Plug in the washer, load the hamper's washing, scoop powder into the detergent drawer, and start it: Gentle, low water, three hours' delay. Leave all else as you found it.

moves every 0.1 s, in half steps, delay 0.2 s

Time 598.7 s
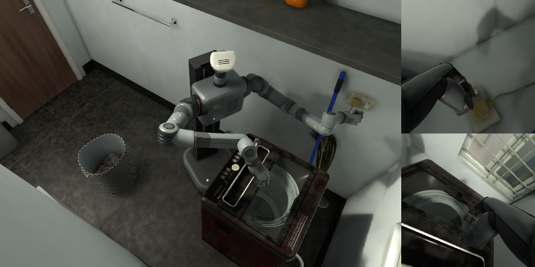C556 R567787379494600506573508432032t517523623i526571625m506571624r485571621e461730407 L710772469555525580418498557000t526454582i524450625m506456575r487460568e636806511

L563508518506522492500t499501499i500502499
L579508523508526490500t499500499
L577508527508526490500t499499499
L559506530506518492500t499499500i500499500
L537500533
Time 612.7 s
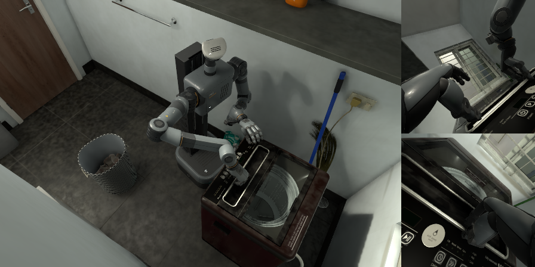C556 R546810390490599508581512442001t515529622i523547624m506548623r487548621e444740423 L569794439536549420480587545078t517500624i528406625m506406625r483406621e576837561

R508438490492500490500
R510438488492500488500
R510442488492500490500
R510454490492500492500 L504502498
R508472490i498473483m500488492 L523502483
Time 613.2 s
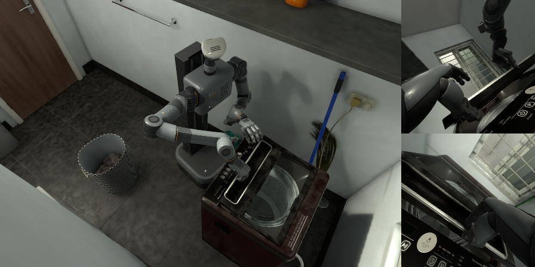C556 R547796390498600502581502442002t515530622i524548624m506549624r487549622e441739425 L569794440536549420480587545078t517500624i528406625m506406625r483406621e576836561

L545502466
L557502458e529490475
L559502458e531488475
L553500464e523488479
R504488492 L543500471e517490481
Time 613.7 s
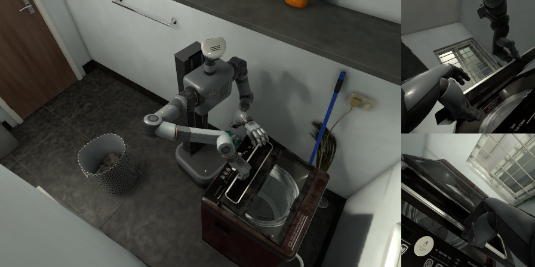C556 R548793389500600500581501442002t515530622i524548624m506549624r487549622e440739426 L580794432536549420480587545078t517500624i528406625m506406625r483406621e581835556

L527488481e515492479
R504494492 L518474487502498502500t498495501e515490477
L512476492t497492501e513492482
Rt509543477m500486491r501489494 L510486492t495489501e510494490
Lt495487502e506496494
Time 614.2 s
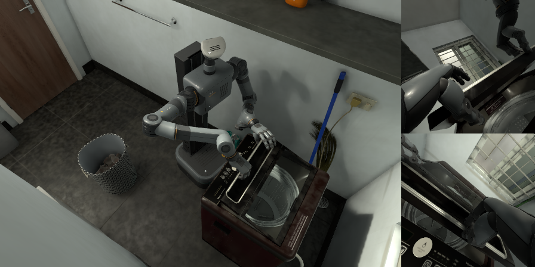C556 R548791389500600499582499442002t515531622i524549624m506550624r487550622e440738426 L585791428535550421479587545086t520509622i528406625m506406625r483406621e584833552

Lt494487501
Rt507537483i498476487m500489493r501491496 Lt494486501
Rt502515496i499491496m500495498r500497499 Lt494485501
Rt500499500i500501500m500501500r500501500 Lt494485501
Rt500499500 Lt494486501
Rt500499500i500501500m500502500r500502499 Lt494486501
